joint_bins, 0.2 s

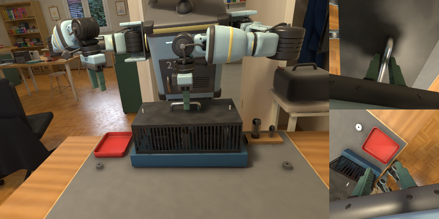R joints 121 75 -77 130 102 -103 -83, 364 -334 464, 0 0 -100, -65 -76 0, 50. L joints 114 14 -86 107 90 -94 2, 409 -3 391, 0 0 -100, 100 0 0, 20. Torso joints 413. Base. Camera 1102 20 691, -90 -14 -41, -11 99 -9

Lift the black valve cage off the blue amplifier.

128 128 128 128 128 128 128 116 128 128 128 128 128 128 128 0 128 128 128 128
